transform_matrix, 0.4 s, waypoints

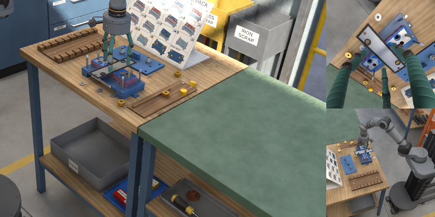R 499 -359 955, -1 0 -100, -1 100 0, 89. Base. Camera -546 -1477 1812, 64 52 -57, 68 -73 10
matrix: -1.000 -0.008 -0.009 0.499 -0.008 1.000 -0.002 -0.359 0.009 -0.002 -1.000 0.955; gripper: 0.089
base: 0.000 0.000 0.000

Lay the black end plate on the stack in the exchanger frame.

matrix: -1.000 -0.008 -0.005 0.496 -0.008 1.000 -0.002 -0.359 0.005 -0.002 -1.000 0.957
base: -0.084 -0.001 0.001
